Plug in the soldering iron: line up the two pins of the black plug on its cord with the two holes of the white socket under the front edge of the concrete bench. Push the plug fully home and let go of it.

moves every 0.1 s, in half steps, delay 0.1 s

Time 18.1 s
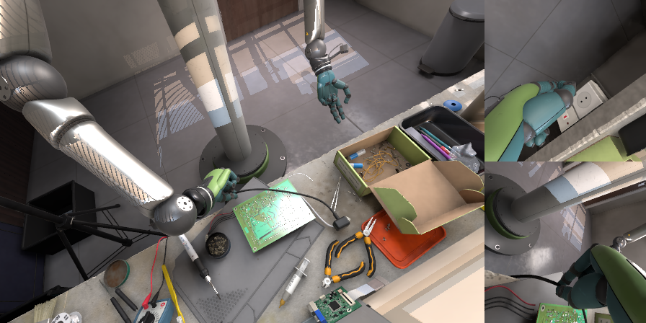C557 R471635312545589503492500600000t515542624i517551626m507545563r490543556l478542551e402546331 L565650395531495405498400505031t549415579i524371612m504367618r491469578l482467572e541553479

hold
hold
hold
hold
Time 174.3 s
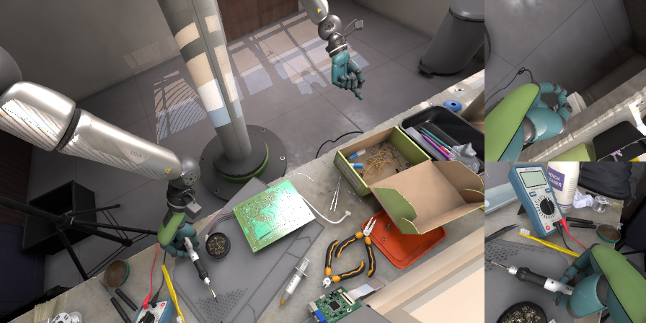C557 R442642278523591465416500445004t516532624i516559625m507545563r490542556l478541551e415525309 L578639401540509409504400492000t533422594i529390622m505460564r490462559l478462554e519556494

Rt500499500i500501500
Rt500498500i500501500
Rt500498500i500502500
Rt500498500i499503500
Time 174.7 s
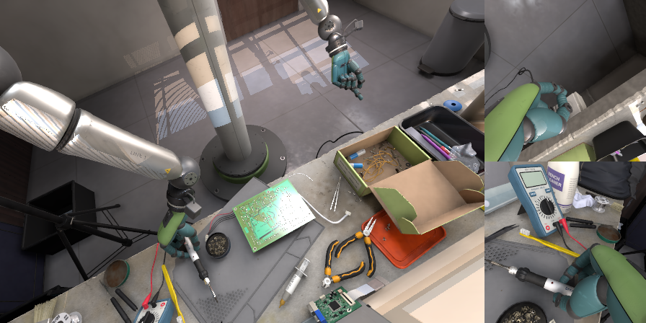C557 R442642278523591465416500445008t516530624i516560626m507545563r490542556l478541551e415525309 L578639401540509409504400492000t533422594i529390622m505460564r490462559l478462554e519556494

Rt500492500i499510500m500499504r500500503l500500502
Rt500493500r500499504l500499503
Rm500499508r500497505l501498506
Rm500500505r500499505l500498505
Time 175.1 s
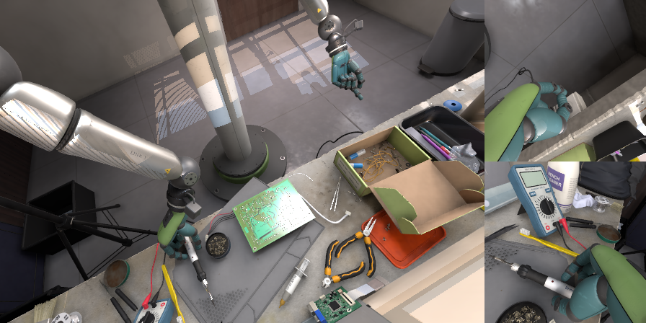C557 R442643278523591465416500445017t515524624i515569626m507544565r490542559l478541553e415525309 L578639401540509409504400492000t533422594i529390622m505460564r490462559l478462554e519556494

Rr500499504l500500503
Rm499500502r500501503l500500502
Rm499500502r500500502
Rm500500502r500500502
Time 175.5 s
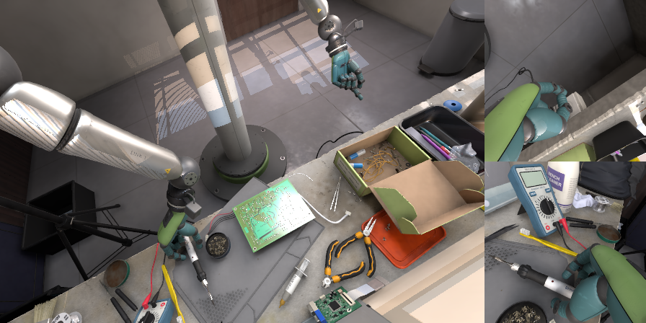C557 R442643278523591465416500445020t515522624i515571626m506544571r490540564l478539558e415525309 L578639401540509409504400492000t533422594i529390622m505460564r490462559l478462554e519556494

Rm500500502l500500501
Rm500500502
Rm500500502
R500492500
R500480500
R498464499
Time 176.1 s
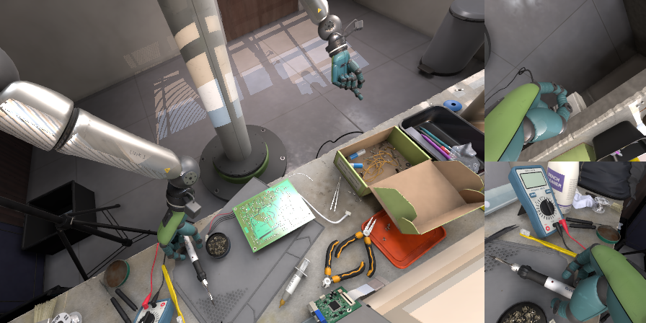C557 R442641278523591465416500445020t515522624i515571626m506543574r490540566l478539559e415525309 L578639401540509409504400492000t533422594i529390622m505460564r490462559l478462554e519556494

R499448502
R491434511
R480426525
R468426541e450446483
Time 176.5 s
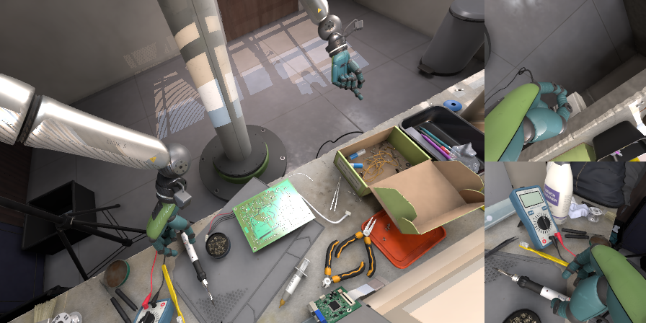C557 R440629280523591465416500445020t515522624i515571626m506543574r490540566l478539559e409517305 L578639401540509409504400492000t533422594i529390622m505460564r490462559l478462554e519556494

R461428553
R462438551
R467450545
R474460536
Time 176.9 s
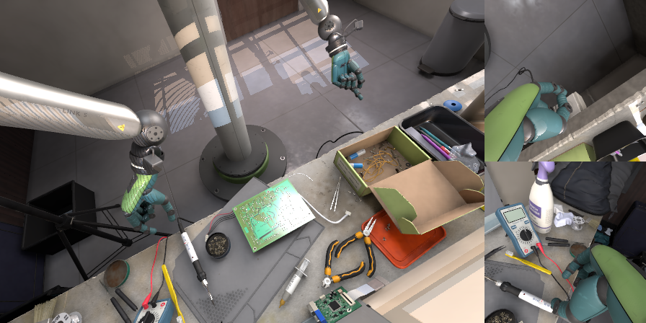C557 R433614290523591465416500445020t515522624i515571626m506543574r490540566l478539559e398507303 L578639401540509409504400492000t533422594i529390622m505460564r490462559l478462554e519556494

R479470527
R486482517
hold
hold
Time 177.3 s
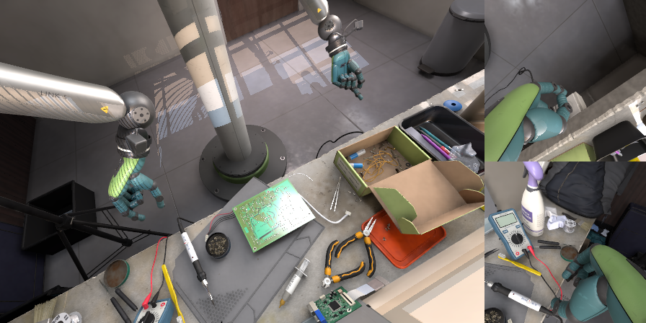C557 R429609295523591465416500445020t515522624i515571626m506543574r490540566l478539559e391503303 L578639401540509409504400492000t533422594i529390622m505460564r490462559l478462554e519556494

R500500500
hold
hold
hold
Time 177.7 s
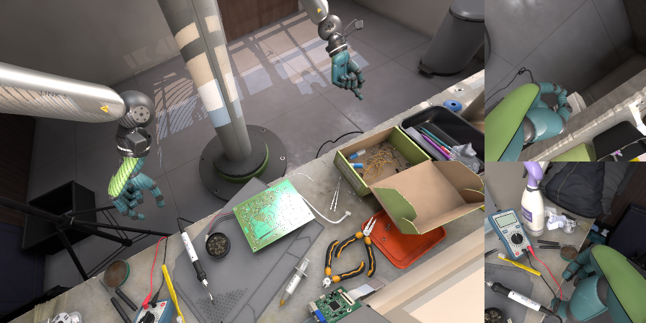C557 R429609295523591465416500445020t515522624i515571626m506543574r490540566l478539559e391503303 L578639401540509409504400492000t533422594i529390622m505460564r490462559l478462554e519556494

hold
hold
hold
hold
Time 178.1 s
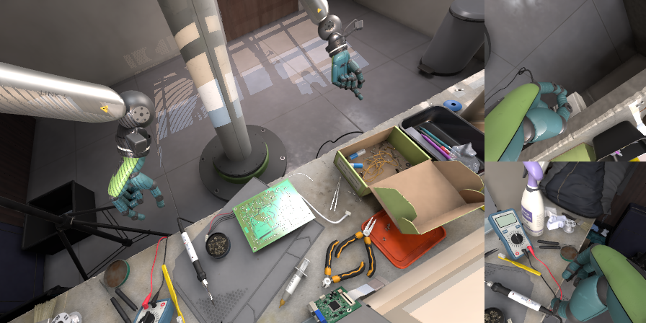C557 R429609295523591465416500445020t515522624i515571626m506543574r490540566l478539559e391503303 L578639401540509409504400492000t533422594i529390622m505460564r490462559l478462554e519556494

done
